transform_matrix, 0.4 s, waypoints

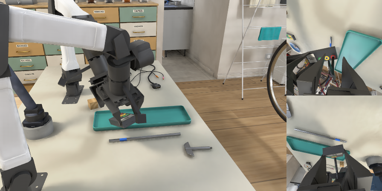R 325 -116 118, -3 37 -93, -86 -49 -17, 54. L 238 -16 119, 37 -31 -88, 1 94 -33, 51. Camera 334 -670 477, 6 89 -46, 100 -7 0
right matrix: 0.513 -0.858 -0.033 0.325 -0.790 -0.487 0.373 -0.116 -0.336 -0.166 -0.927 0.118; gripper: 0.054
left matrix: -0.927 0.010 0.374 0.238 -0.113 0.945 -0.307 -0.016 -0.356 -0.327 -0.875 0.119; gripper: 0.051

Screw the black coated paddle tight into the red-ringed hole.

right matrix: 0.512 -0.858 -0.033 0.325 -0.791 -0.486 0.372 -0.116 -0.335 -0.165 -0.928 0.118; gripper: 0.044
left matrix: -0.917 -0.145 0.372 0.238 -0.265 0.917 -0.296 -0.020 -0.298 -0.371 -0.880 0.121; gripper: 0.000
